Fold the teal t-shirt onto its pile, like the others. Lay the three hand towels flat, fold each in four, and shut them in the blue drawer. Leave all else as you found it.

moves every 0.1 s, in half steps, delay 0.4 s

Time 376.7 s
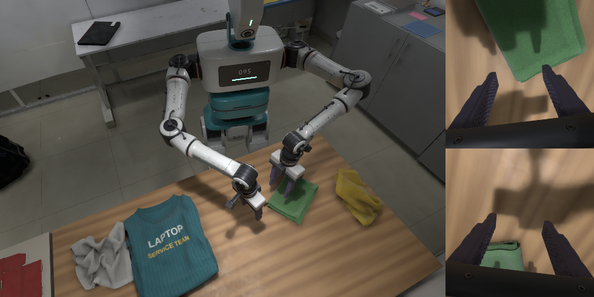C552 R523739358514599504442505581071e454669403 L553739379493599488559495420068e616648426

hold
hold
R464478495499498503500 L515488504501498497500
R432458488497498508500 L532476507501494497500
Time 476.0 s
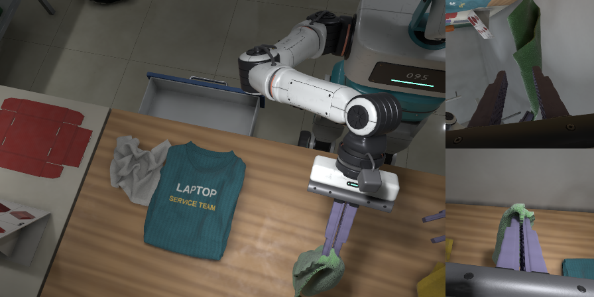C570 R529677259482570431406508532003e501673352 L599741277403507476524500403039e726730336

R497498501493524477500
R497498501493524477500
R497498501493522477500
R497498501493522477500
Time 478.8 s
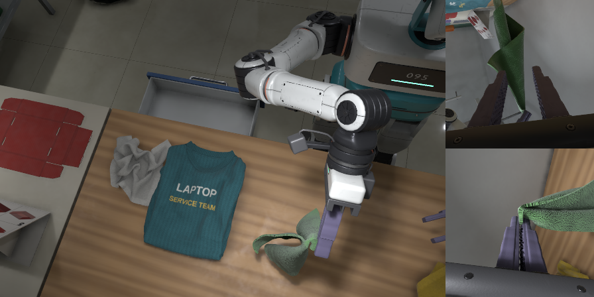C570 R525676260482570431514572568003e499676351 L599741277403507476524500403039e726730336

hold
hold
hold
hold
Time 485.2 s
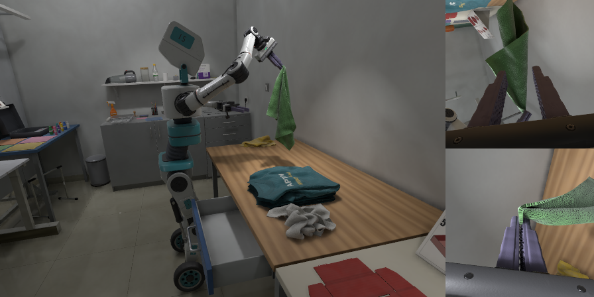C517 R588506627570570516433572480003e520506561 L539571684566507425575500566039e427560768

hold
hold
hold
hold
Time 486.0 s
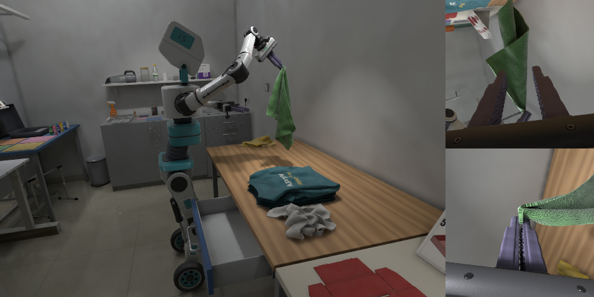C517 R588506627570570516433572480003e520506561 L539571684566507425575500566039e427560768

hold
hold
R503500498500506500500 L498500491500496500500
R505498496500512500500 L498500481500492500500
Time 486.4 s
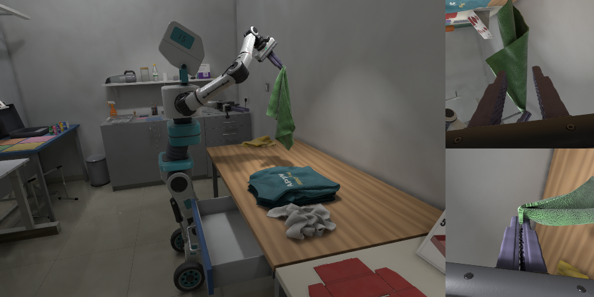C517 R588506627570570516433572480003e520506561 L539571684566507425575500566039e427560768

R505498496501516502500 L497502477500490500500
R503500498501516502500 L497500477500490500500
R503500498501514502500 L496500475500492500500
R505498496501514502500 L496498475500492500500
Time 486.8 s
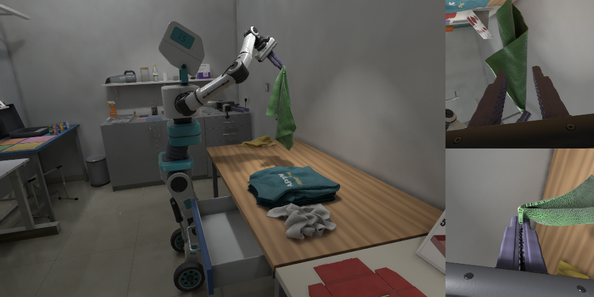C517 R588506626570570515433572482003e520506562 L539571683567507426574500567039e427560768

R505498496500514500500 L497498477500490500500
R505500496500516500500 L497500477500490500500e521482501
R505500496501516502500 L497500477500492500500e526478501
R503500498501514502500 L497496477500492500500
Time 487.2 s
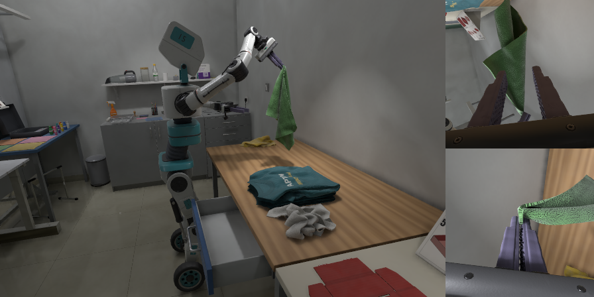C517 R589506626570571508430571490003e519504565 L538571678572507431569500572039e429560768

R505500496501514502500 L496500475501492502500
R505500496500514500500 L496502475501492502503
R505498496500514500500 L498502474500492500500
R504498499501514502500 L498498474500492500500
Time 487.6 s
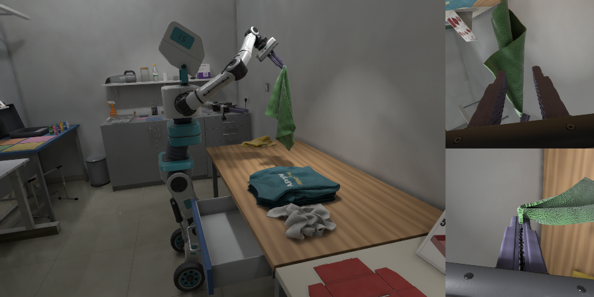C517 R591506625570571499429570500003e519502571 L538571672577506437564500577039e434556768

R504500499503514500500 L497498470500492500500
R503500498502512499500 L497498467500492500504e548502487
R505498496500512500500 L496496465500492500500e554494485
R506498498501512502500 L495496466500492500500e557490479
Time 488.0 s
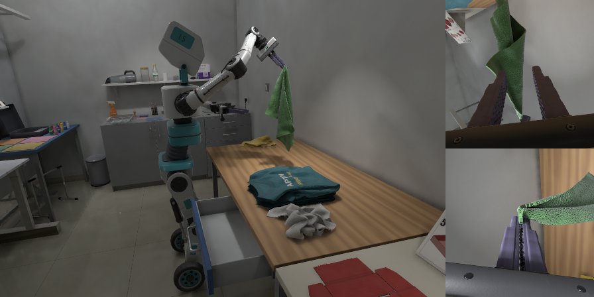C517 R591506624569572493429570506003e518501574 L537571667581507441559500581039e439556768

R506500498501512502500 L495496466500492500500
R505500496501512502500 L497496467500492500500
R505500496500514500500 L497494470500492500503
R503500498500514500500 L498494474500492500500
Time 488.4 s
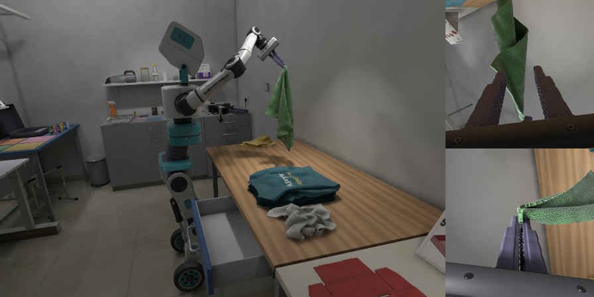C517 R593506624568572487429569514003e517500578 L536570660584507446554500584043e449556765

R502500499501512502500 L500496477500492500500
R502500499501512502500 L500498480500494500500
R503500498502512499500 L500498487500494500500
R500500497502512499500 L502498493500492500500
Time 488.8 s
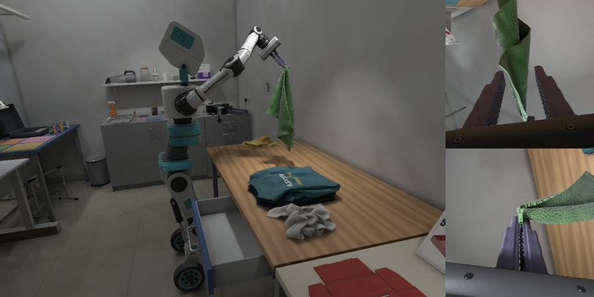C517 R594506623566573481430568522003e516499584 L536569653587507452549500587046e461557759

L502500496500494500503
hold
R500498500
hold
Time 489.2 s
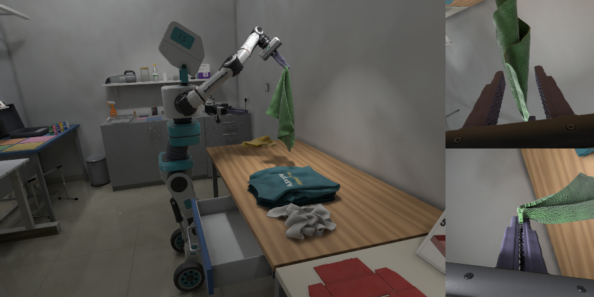C517 R594506623563574476432568529003e515499589 L536568649590507456544500590046e469559753

hold
hold
hold
hold
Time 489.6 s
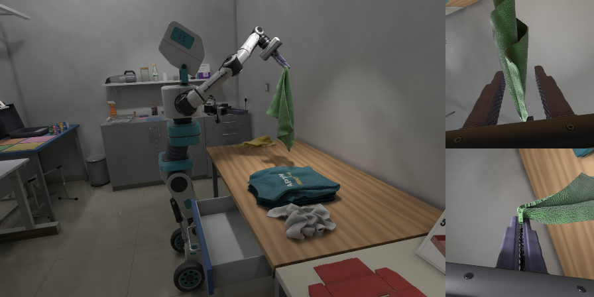C517 R594506622562574474433567531003e515499590 L536568648591507459541500591047e472560751

hold
hold
hold
hold
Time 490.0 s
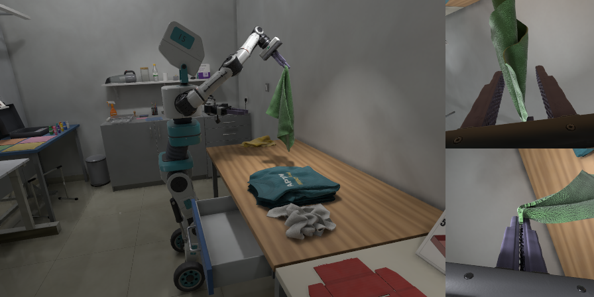C517 R594506622562574474433568531003e515498591 L536568649591507459541500591049e471560751

hold
hold
hold
hold
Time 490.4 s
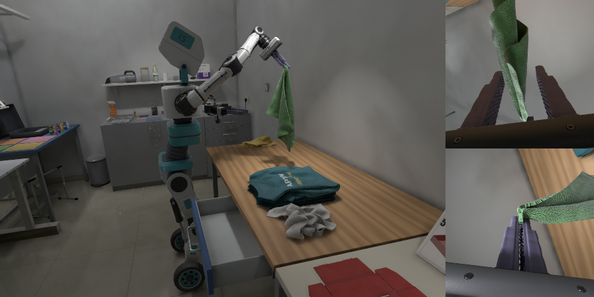C517 R594506622562574474433568531003e515498591 L536568649591507459541500591049e471560751

hold
hold
hold
hold
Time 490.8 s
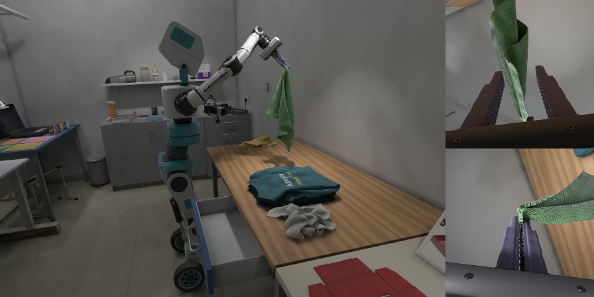C517 R594506622562574474433568531003e515498591 L536568649591507459541500591049e471560751

hold
hold
hold
hold
hold
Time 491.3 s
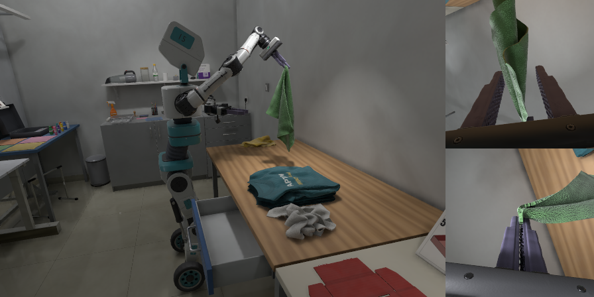C517 R594506622562574474433567531003e515498591 L536568649591507459541500591049e471560751

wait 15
L499498498500502500500
L501488494495504496500
L503470488488508491500e496494505
L506454478483514488500e497492502
L503438470479520486500e495490504
L495428464477526483500e493490508
L487426460478532481500e492488509
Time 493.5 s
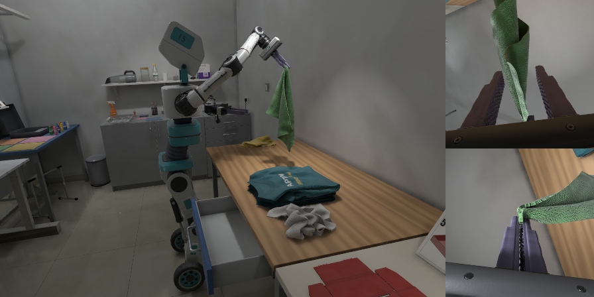C517 R594506622562574474433568531003e515498591 L536567648590505457543501590049e471560752

L479434459482538483500e488488511
L473448458491542484500e487488512
L470470460502544489500e485486514
L470496467511542494500e485484514
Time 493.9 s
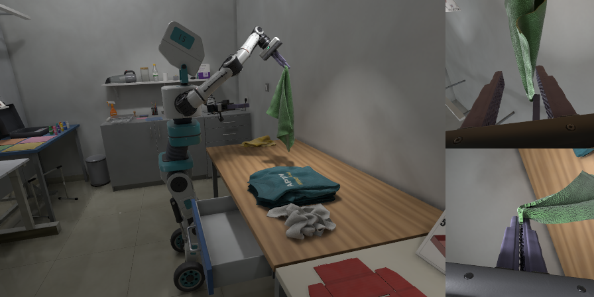C517 R594506622562574474433568531003e514499591 L536554642583488445556509583049e470558753

L477522477520536503500e485486514
L491546492529528508500e486486511
L508562507535518513500e487486510
L523570523538508517500e489484508
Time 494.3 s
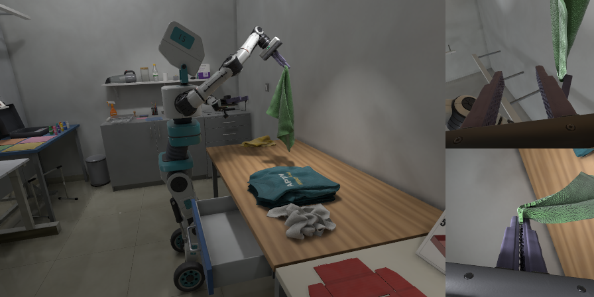C517 R594505622563574474433568531003e515498591 L531543633561476424579507561049e468554755

L531570537538500517500e489486508
L535564546534492515500e487488510
L540556550528486514500e490488507
L534540545521488511500e492492506
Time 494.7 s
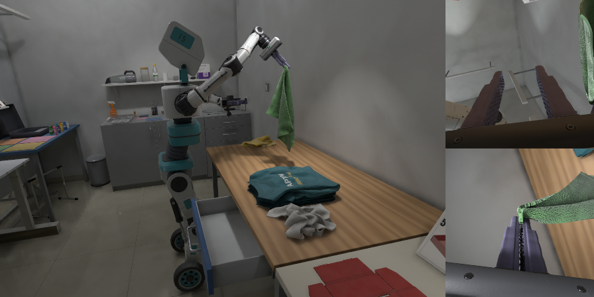C517 R594505622563574474433568531003e515498590 L529552631544496410590501544049e465551758

L525526533514492509500e495496504
L514514519509494506500
L505506506
hold
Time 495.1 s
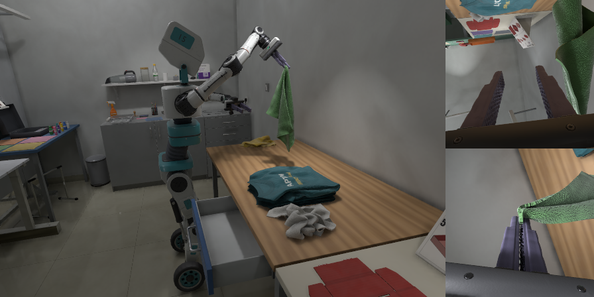C517 R594506622562574474433568531003e514499591 L537566640547523415588500548049e462549759

hold
hold
L510498490501492502500e514498492
L524494479505482504500e531508481
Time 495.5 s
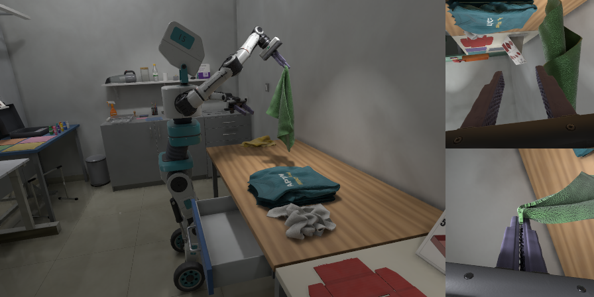C517 R594506622563574474433568531003e515498591 L540570645550531419585500552049e462548760

L532490476506478505500e543518470
L533488477505476504500
L529488478505476504500
L526486478504476505500
L525484476502476503500
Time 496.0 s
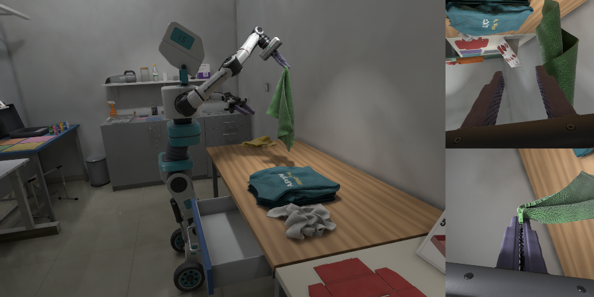C517 R594506623562574474433568531003e514499591 L542569642554533423582500557049e465549758

L522482476501478502500
L519480476500478500500
L517478477500478500500
L517482477500478500500
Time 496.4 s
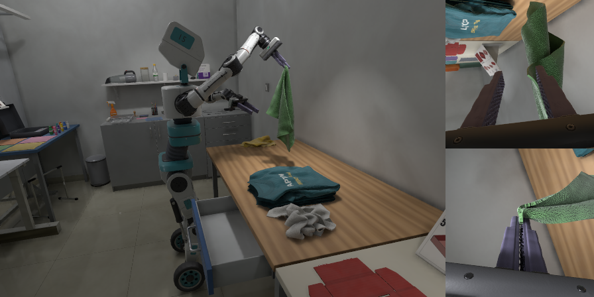C517 R594506623562574474433568531003e514499591 L549567637565538435571500571049e475552750

L519488476500480500500
L522496476499488498500
L526504475
L533512477
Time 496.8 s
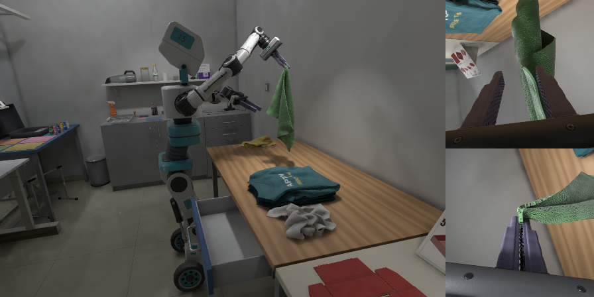C517 R594506622562574474433568531003e514499591 L553562632575539447558500582049e485552739

L539518478502500499500
L543524477e512504473
L544528479500500500500
L530518487
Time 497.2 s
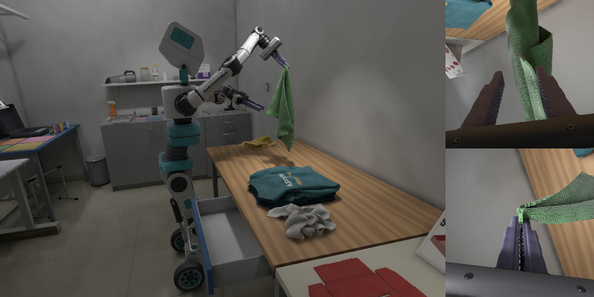C517 R594506622562574474433568531003e514499591 L558561627580539454549501587049e491552730

L510508497
hold
hold
hold
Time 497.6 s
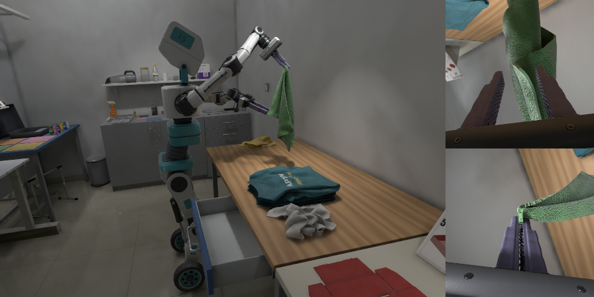C517 R594505622563574474433568531003e515498591 L568566622580539455549500587049e494554724

hold
hold
hold
hold
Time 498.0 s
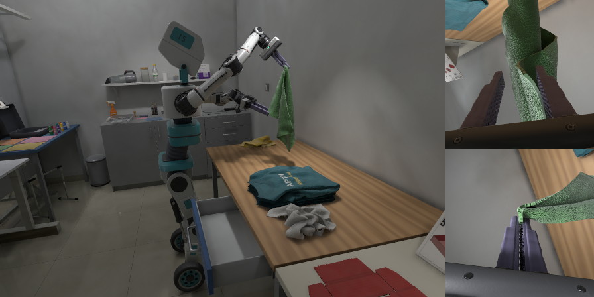C517 R594506622562574474433568531003e515498591 L569567622580539454549500587049e494554723

hold
hold
hold
hold
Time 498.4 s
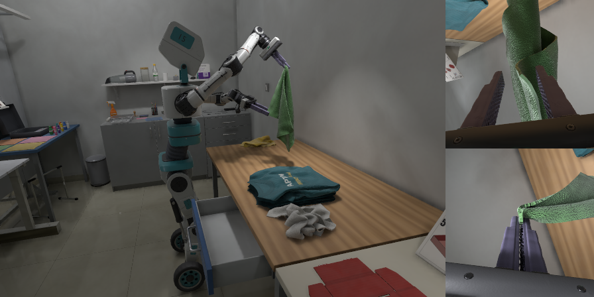C517 R594506622562574474433567531003e515498591 L569567622580539454549500587049e494554723

hold
hold
hold
hold
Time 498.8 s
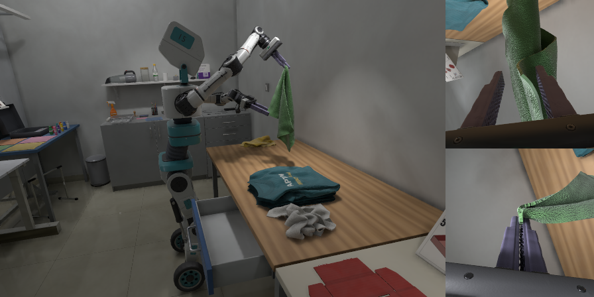C517 R594506622562574474433568531003e515498591 L569567622580539454549500587049e494554723

hold
hold
hold
L500500500500500500485
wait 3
L500500500500500500486
hold
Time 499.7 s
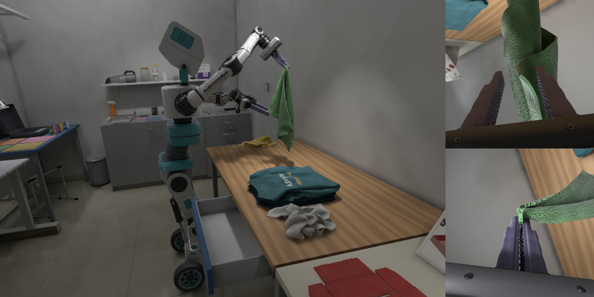C517 R594506622562574474433568531003e515498591 L569567622580539454549500587049e494554723

L500500500500500500490
L500500500500500500490
L500500500500500500495
L500500500500500500495
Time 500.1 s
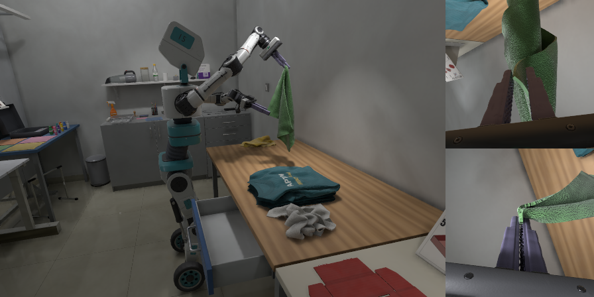C517 R594506622562574474433568531003e515498591 L569567622580539454549500587020e494554723

L500500500500500500495
hold
hold
hold
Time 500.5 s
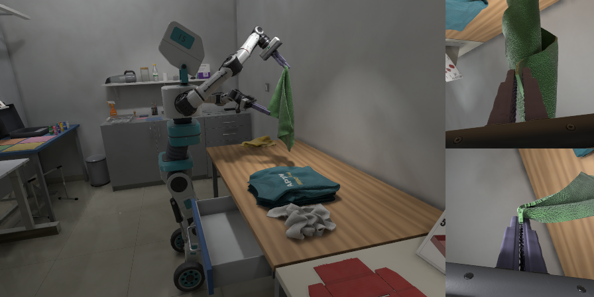C517 R594506622562574474433568531003e515498591 L569567622580539454549500587010e494554723

hold
hold
hold
hold
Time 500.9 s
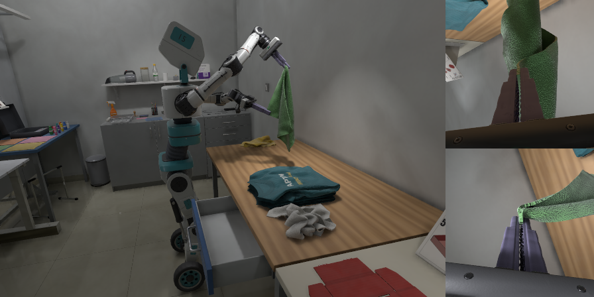C517 R594506622562574474433568531003e515498591 L569567622580539454549500587004e494554723

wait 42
R510506500503494500500 L504490525510502500500
R523510500506486498500 L509482548522504499500
R527514499506484495500 L512478556525506496500
R527514499506484495500 L514480555523506497500
R526514501508482497500 L517478555524504499500
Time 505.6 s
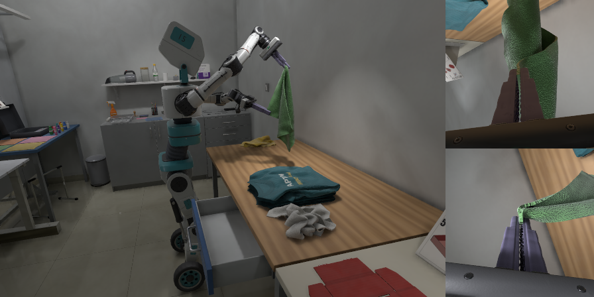C517 R594506622562574474433568531003e515498591 L569567622580539454549500587004e494554723

R526516501508482497500 L519478556526504498500
R527518499505484496500 L521478554526504498500
R527518499505484496500 L523478553524504499500e488460514
R525518503508482497500 L524478552523504497500e488460511
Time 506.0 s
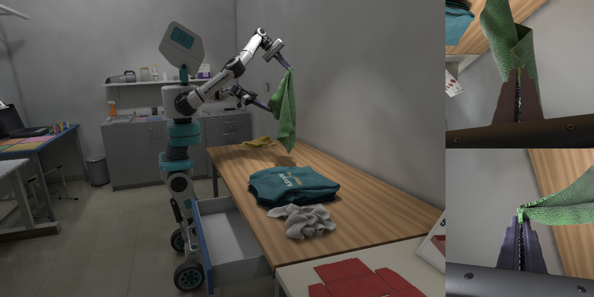C517 R600508622567573485432568527003e518501583 L572563633579544458553485584004e491546730

R526518501508482497500 L526478548525504496500
R526520501506484495500 L529478545526504498500
R526520501506484495500 L531478547524504499500
R526520501508482497500 L532476546523506497500
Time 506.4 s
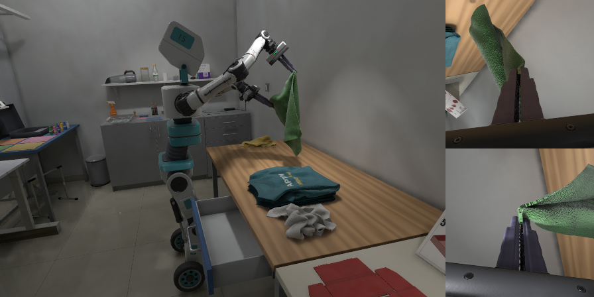C517 R605512623570572497430569521003e521506575 L576558645579551465555469578004e489537734

R526522501508482497500 L535476543525506496500
R526522501506484495500 L539476541525504496500
R526524501506484495500 L540476543525504496500
R527526502506482495500 L543476543526504498500
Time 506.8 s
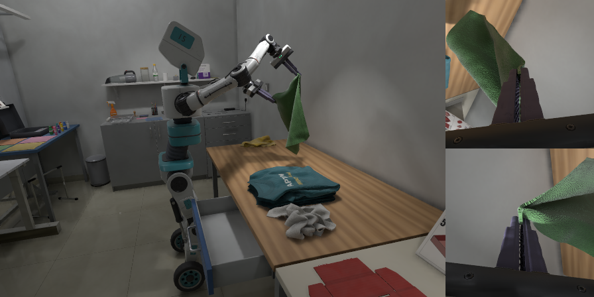C517 R611516623571569510430570515003e523511568 L582553655578555472557454568004e487530735

R527526502506482495500 L545474543526504498500
R526528501506484498500 L549474541523504497500
R526530501506484498500 L551474541523504497500
R525530503506484495500 L554474542525504496500
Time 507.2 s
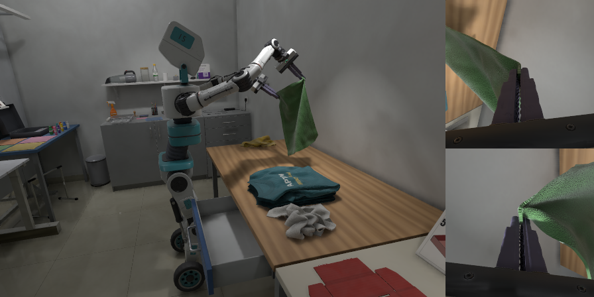C517 R617521623571567522430571510003e525517562 L591548665579558479558441556004e488525732

R526532501506484495500 L556474541525506496500
R524532499506482495500 L559474538525506496500
R523532500506484495500 L557474535522504496500
R516520498503492498500 L535482523515500496500
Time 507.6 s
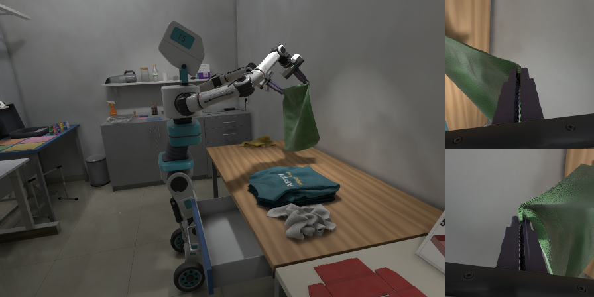C517 R623528624569563536431573504003e527525558 L603541675579561489559430540004e491521723

R506506495500498500500
hold
R501500494
hold
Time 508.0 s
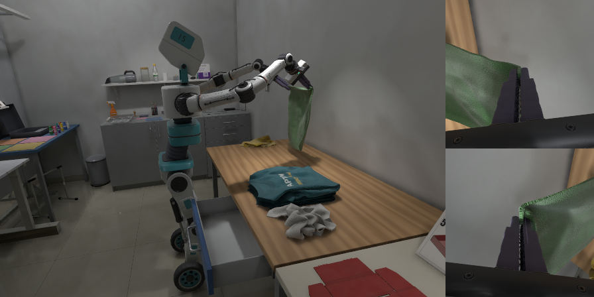C517 R628535624566559546433575500003e527530557 L614537682579561494560424527004e494520713

hold
hold
hold
hold
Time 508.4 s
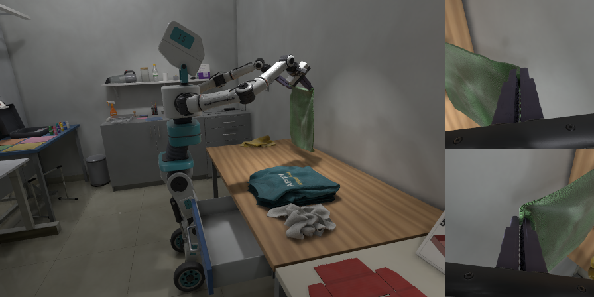C517 R628535625565559548434575499003e528531557 L615536682580560496559423525004e495519711

hold
hold
hold
hold
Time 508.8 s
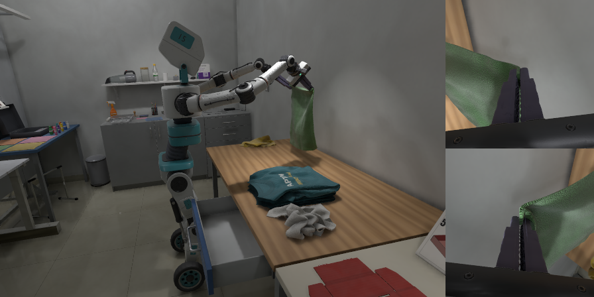C517 R628535625565559548434575499003e528531558 L615536682580560496559423525004e495519711

hold
hold
hold
hold
